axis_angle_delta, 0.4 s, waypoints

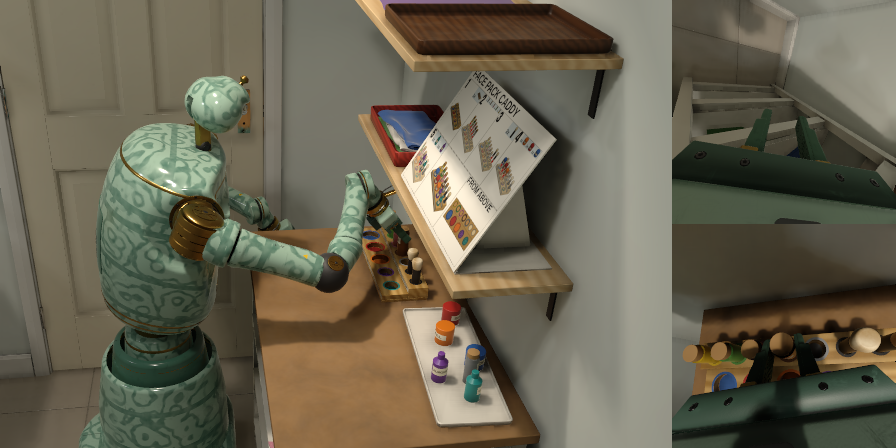R 665 1 878, 63 11 -77, 14 -99 -2, 29. L 410 333 622, 56 0 -83, 83 0 56, 35. Base. Camera 154 -1751 1896, 16 86 -48, 99 -16 4

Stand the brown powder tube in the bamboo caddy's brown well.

right position: 0.0 0.0 -0.4; gripper: 1.9
left position: 0.0 0.0 0.0
base: 0.0 0.0 0.0
